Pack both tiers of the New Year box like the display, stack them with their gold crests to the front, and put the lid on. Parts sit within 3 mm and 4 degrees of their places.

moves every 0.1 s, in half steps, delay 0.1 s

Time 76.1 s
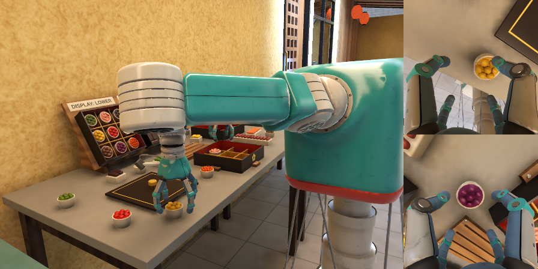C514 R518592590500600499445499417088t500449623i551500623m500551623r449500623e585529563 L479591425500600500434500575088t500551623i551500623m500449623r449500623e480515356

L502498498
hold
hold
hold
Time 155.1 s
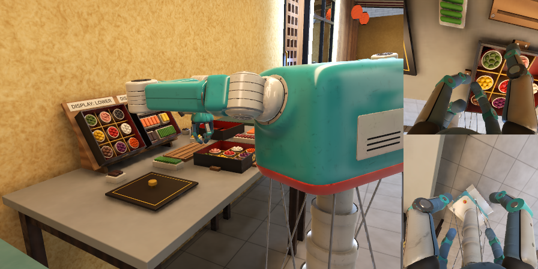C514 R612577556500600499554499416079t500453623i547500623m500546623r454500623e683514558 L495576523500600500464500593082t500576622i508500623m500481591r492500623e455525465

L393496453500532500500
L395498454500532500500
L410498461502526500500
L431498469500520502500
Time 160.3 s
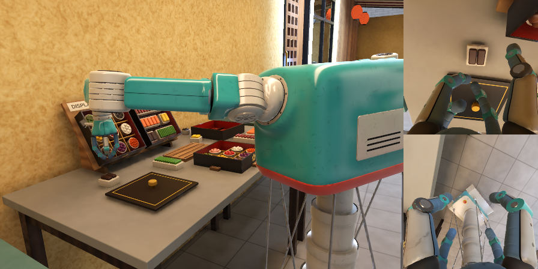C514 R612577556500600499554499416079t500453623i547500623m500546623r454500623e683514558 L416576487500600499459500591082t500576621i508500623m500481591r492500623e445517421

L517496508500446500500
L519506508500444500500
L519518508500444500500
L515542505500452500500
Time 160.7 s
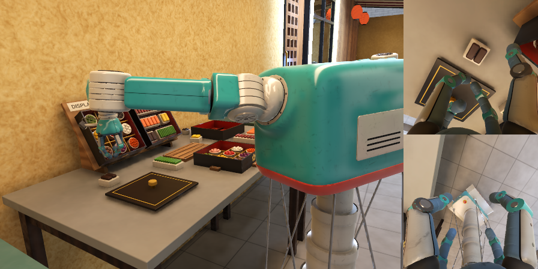C514 R612577556500600499554499416079t500453623i547500623m500546623r454500623e683514558 L420577489500600499424500565082t500576621i508500623m500481591r492500623e445517421

L511558504500464500500
L506552501500480500500
L502534500
L500516498
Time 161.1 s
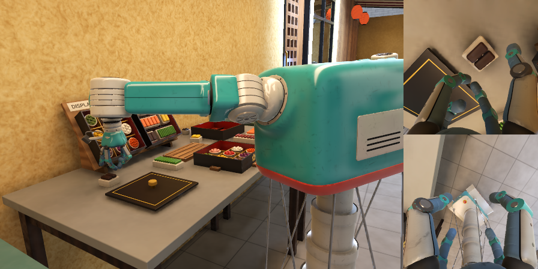C514 R612577556500600499554499416079t500453623i547500623m500546623r454500623e683514558 L422588490500600499412501547082t500576621i508500623m500481591r492500623e445521422

L500502498
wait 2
Lt500498502
hold
Lt500498501
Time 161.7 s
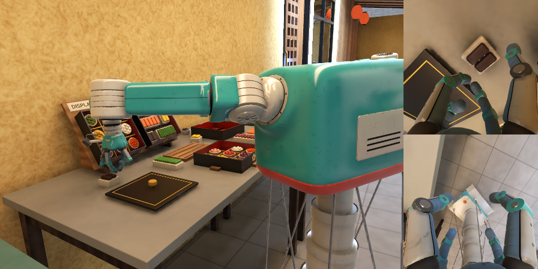C514 R612577556500600499554499416079t500453623i547500623m500546623r454500623e683514558 L422589490500600499412500547081t500576622i508500623m500481591r492500623e445522423

hold
hold
hold
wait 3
L500506498502500500500
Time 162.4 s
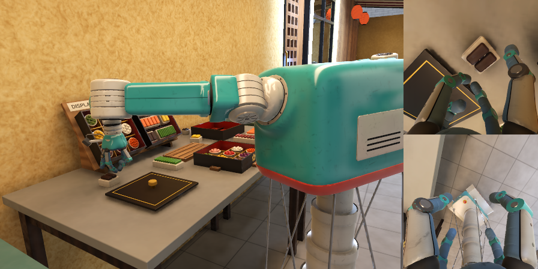C514 R612577556500600499554499416079t500453623i547500623m500546623r454500623e683514558 L422589490500600499412500547079t500574623i508500623m500481591r492500623e445522422

L500516500
L500528500
L500536500
L500532498e499510506
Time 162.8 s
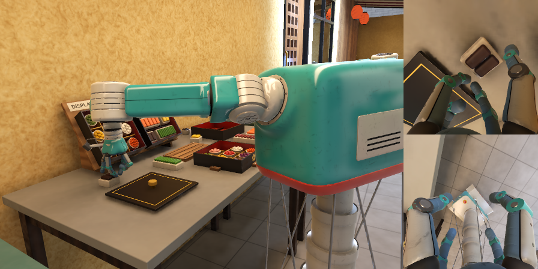C514 R612577556500600499554499416079t500453623i547500623m500546623r454500623e683514558 L422594490500600500412500547079t500574623i508500623m500481591r492500623e445524423

Re502498500 L500520498e499504506
L502506498
hold
L500502498
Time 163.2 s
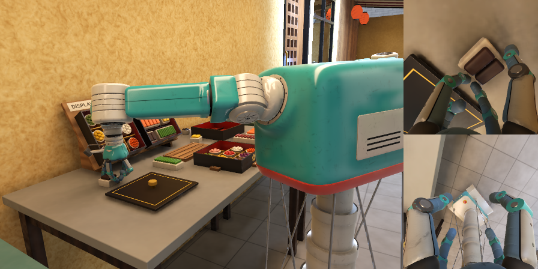C514 R612577556500600500554500416079t500453623i547500623m500546623r454500623e683514558 L422598490500600500412500547079t500574623i508500623m500481591r492500623e445525424

hold
Lt500495501
Lt500488501
Lt500488500
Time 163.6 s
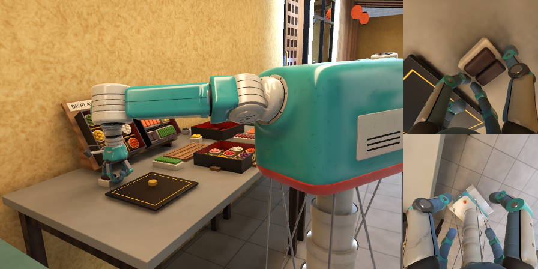C514 R612577556500600499554499416079t500453623i547500623m500546623r454500623e683514558 L422599490500600500412500547077t500571623i508500623m500481591r492500623e445526424

Lt500489499
Lt500488498i500500501
Lt500487499r500500501
Lt500487500
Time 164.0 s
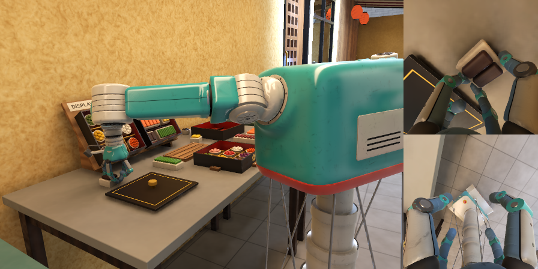C514 R612577556500600499554499416079t500453623i547500623m500546623r454500623e683514558 L422599490500600500412500547068t500562622i509500623m500481591r492500623e445526424

Lt500487503
Lt500487505i499500500r501500500
Lt500487506i498500500r501500499
hold
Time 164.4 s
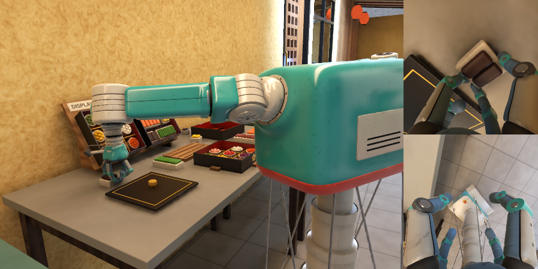C514 R612577556500600499554499416079t500453623i547500623m500546623r454500623e683514558 L422599490500600500412500547067t500561623i509500624m500481591r491500624e445526424

hold
L502488498
L500476498
L500456500t500494497i500500499
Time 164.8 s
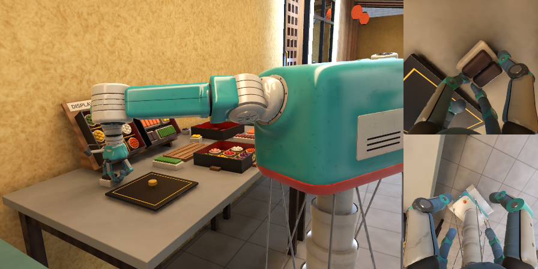C514 R612577556500600499554499416079t500453623i547500623m500546623r454500623e683514558 L422597490500600500412500547068t500562625i508500624m500481591r491500624e445525423

L502434500t500494495i501500498
L504408501t500497494i503500499r503500498
L506392499t500492496i503500498
L511396498t500492500i502500499r502500498
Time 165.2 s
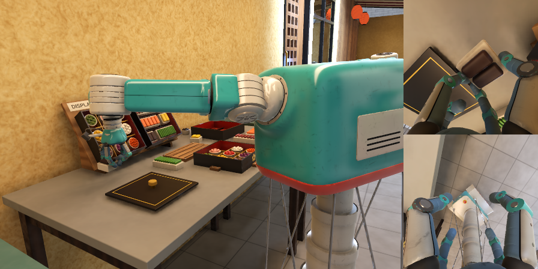C514 R612577556500600499554499416079t500453623i547500623m500546623r454500623e683514558 L423581490500600500412500547068t500562619i510500623m500481591r493500623e445520422

L515414499t500491505i499500500r500500499
L521446498
L529476498
L545490499
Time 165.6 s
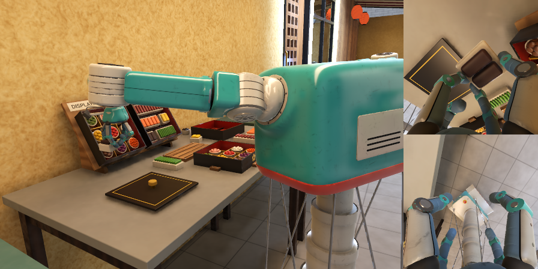C514 R612577556500600499554499416079t500453623i547500623m500546623r454500623e683514558 L427566490500600500412500547067t500562622i510500622m500481591r493500622e446513420

L557496500
L547502499
L527506499t500493502i498500501r498500503
L511504498t500493503r499500503
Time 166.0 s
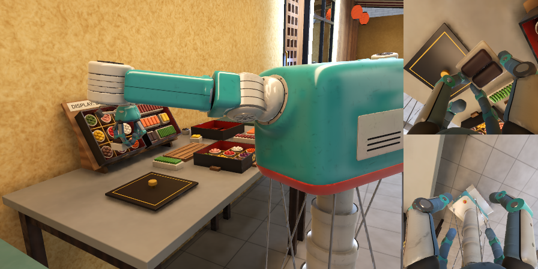C514 R612577556500600499554499416079t500453623i547500623m500546623r454500623e683514558 L436566490500600500412500547068t500562622i509500623m500481591r492500622e446512418

Lt500491503i496500501r500500502
Lt500490503r500500501
L500498498t500489503r501500500
Lt500488502i498500498r502500498
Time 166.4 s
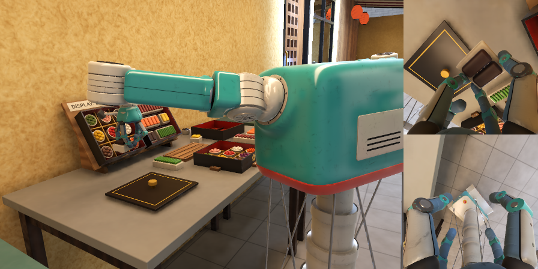C514 R612577556500600499554499416079t500453623i547500623m500546623r454500623e683514558 L437567490500600500412500547068t500562624i508500625m500481591r491500625e446512418

hold
B497500497
B489500487
R503496496 B477501472
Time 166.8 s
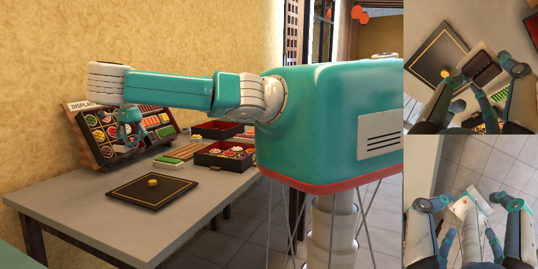C514 R613577555500600499554499416079t500453623i547500623m500546623r454500623e684514558 L438568490500600500412500548068t500562624i508500624m500481591r491500624e446512417

L505492495 B466501459
R505496495 L505494497 B456500448
B449499436
R502498498 L502498500 B443499424
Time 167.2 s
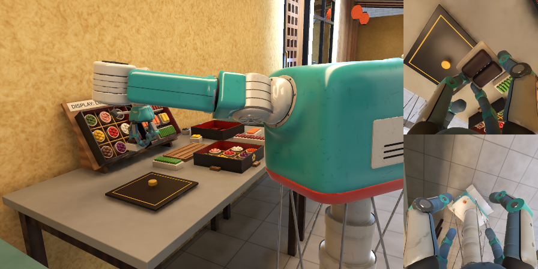C514 R631577536500600499544499410079t500453623i547500623m500546623r454500623e699514534 L449567491500600500418500557068t500562624i508500624m500481591r491500624e449512418

L502496500502502500500 B440499415
B439498409
R500496498500502500500 L500498502 B442498406
B446498407
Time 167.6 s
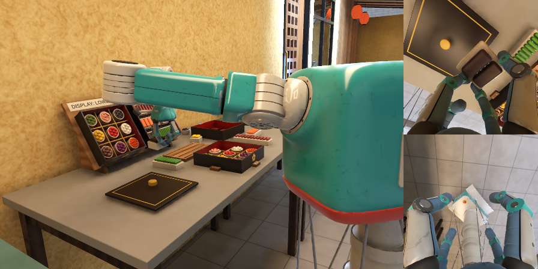C514 R654577502500600500527500404079t500453623i547500623m500546623r454500623e721514490 L468567491500600501430500572068t500562624i508500624m500481591r491500623e454512419

B452497414
B460496424
L498498500 B471494436
R499500504 B483494450
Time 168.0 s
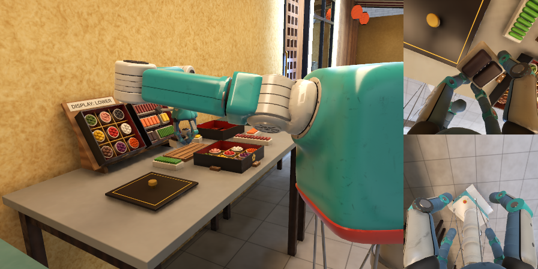C514 R670576474500600500511500401079t500453623i547500623m500546623r454500623e734514449 L484567492500600501442499582068t500562624i508500624m500481591r491500624e460512423

L500500502 B494493466
R499500504500498500500 B503493484
L496498499 B510493498
R497498504 L496498499500498502500 B517492508
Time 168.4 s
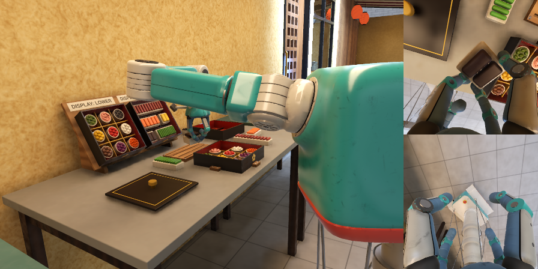C514 R678577468500600500503500400079t500453623i547500623m500546623r454500623e740514433 L494567502500600501450499587068t500562624i508500624m500481591r491500624e464512434

B524492515
L500498500500500500500 B530492520
B536493522
L498496498 B542494522
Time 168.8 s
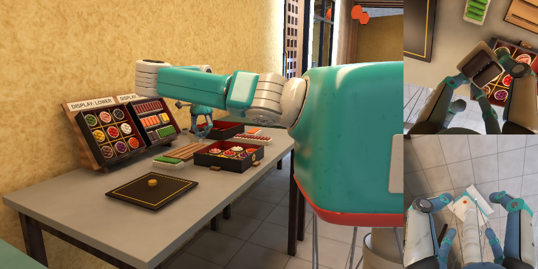C514 R680577479500600500501500400079t500453623i547500623m500546623r454500623e741514441 L497567517500600501451499587068t500562624i508500624m500481591r491500624e465512449

B548495522
L500498500 B553496522
B557497522
B561498522
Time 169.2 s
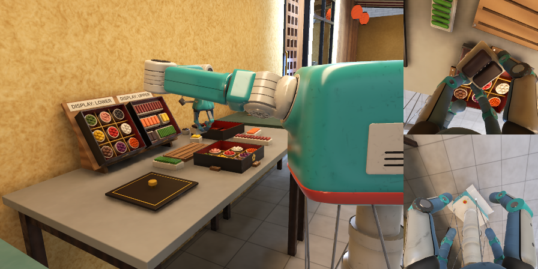C514 R682577502500600500501500400079t500453623i547500623m500546623r454500623e743514463 L499567539500600501451499587068t500562624i508500624m500481591r491500624e467512470

B564499522
B566500522
B569501520
B570502518
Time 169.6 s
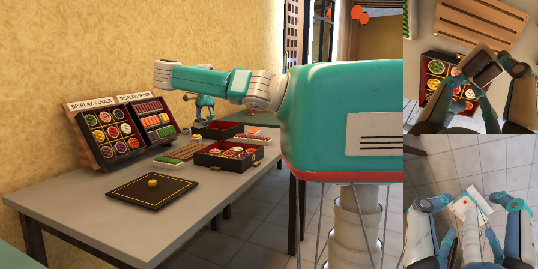C514 R684577532500600500502500400079t500453623i547500623m500546623r454500623e745514492 L500567567500600500450500587068t500562624i508500624m500481591r491500624e469512497

R500498498 B570503516
L500496498 B570504513
B569505509
B568505504
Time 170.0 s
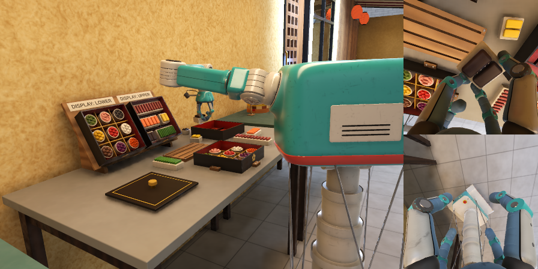C514 R684577565500600500505500400079t500453623i547500623m500546623r454500623e747514526 L500567596500600500448499586068t500562624i508500624m500481591r491500624e471512525

B565505499
B562505496
B558505494
B554504491
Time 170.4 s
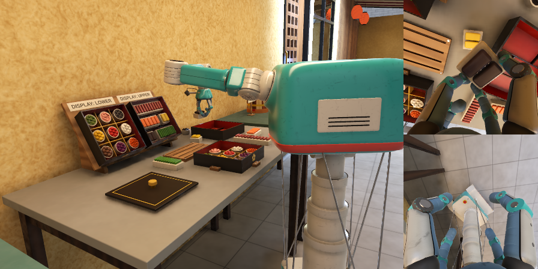C514 R684577595500600500507500400079t500453623i547500623m500546623r454500623e748514558 L499567622500600500446500584068t500562624i508500624m500481591r491500624e472512551

B549504490
B543504489
B537503487
B532503484
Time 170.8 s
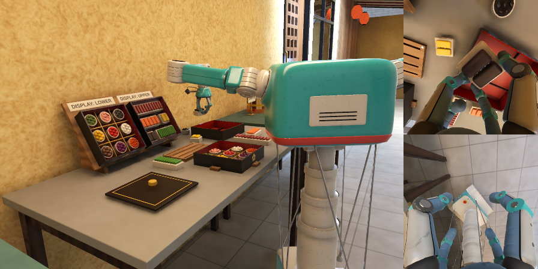C514 R684577617500600499508499400079t500453623i547500623m500546623r454500623e748514582 L499567642500600500446500584068t500562624i508500624m500481591r491500624e472512572

B525503484
B519503484
B512503485
B505503486
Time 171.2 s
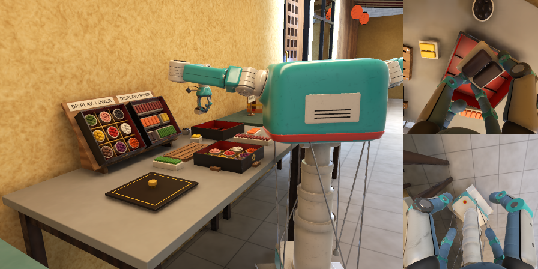C514 R685577626500600499507499400079t500453623i547500623m500546623r454500623e748514593 L500567653500600500446500584068t500562624i508500624m500481591r491500623e472512583

L501496496
hold
hold
hold
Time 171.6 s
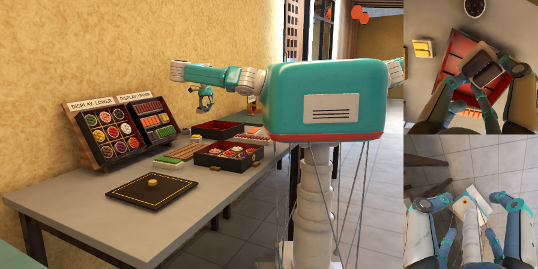C514 R686577624500600500505500400079t500453623i547500623m500546623r454500623e749514590 L502567655500600501448499585068t500562624i508500624m500481591r491500623e473512588

hold
hold
L500490500500506500500 B500500500
L502482502500516500500
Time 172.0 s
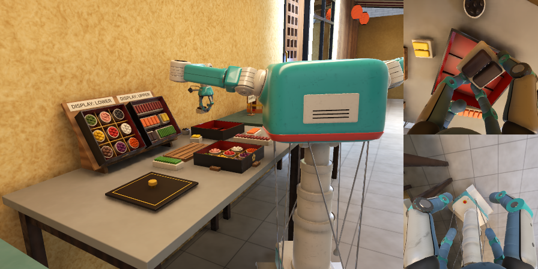C514 R686577624500600500505500400079t500453623i547500623m500546623r454500623e749514591 L502567655500600500449500586068t500562624i508500624m500481591r491500623e473512588

L505484505500528500500
L506492509500540500500
L507496514500552500500
L509496516500562500500
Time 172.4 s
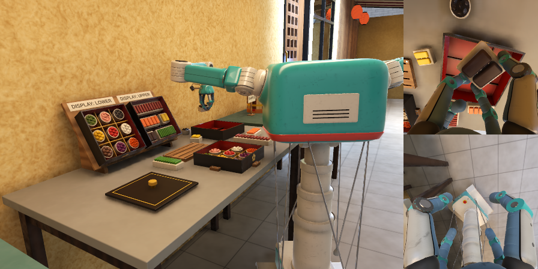C514 R686577624500600500505500400079t500453623i547500623m500546623r454500623e749514590 L503565657500600500472500596068t500562624i508500624m500481591r491500623e474513590

L509496516502564500500
L509498516502564500500
L507498518500564500500
L509498516500564500500
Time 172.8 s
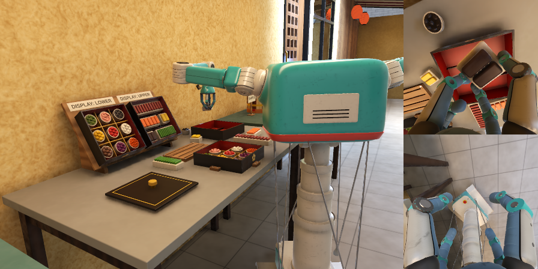C514 R686577624500600500505500400079t500453623i547500623m500546623r454500623e749514590 L505565661500600501520499598068t500562624i508500624m500481591r491500623e476514594

L507498514500558500500
L507496514500552500500
L507496516500554500500
L509496516500560500500
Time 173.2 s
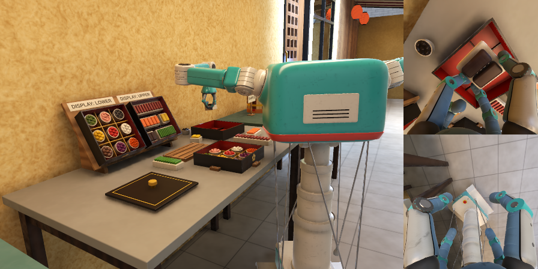C514 R686577624500600500505500400079t500453623i547500623m500546623r454500623e749514590 L507565665500600500560500580068t500562624i508500624m500481591r491500623e478516598

L507496516500564500500
L509498516502564500500
L507498514502556500500
L508496512500552500500
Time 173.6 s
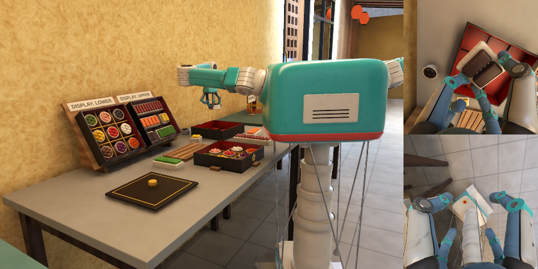C514 R686577624500600500505500400079t500453623i547500623m500546623r454500623e749514590 L509565669500600500590500544068t500562624i508500624m500481591r491500623e480518602

L508496512500556500500
L507498514500560500500
L507498516500564500500
L507496516500564500500
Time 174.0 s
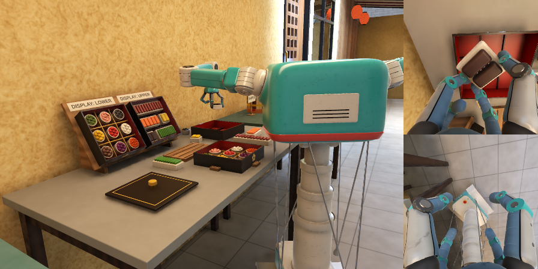C514 R686577624500600500505500400079t500453623i547500623m500546623r454500623e749514590 L510565672500600500600500502068t500562624i508500624m500481591r491500623e482519605

L507496514500556500500
L508500512500548500500e510498512
L508514512500548500500e510500512
L506530511500550500500e508514510
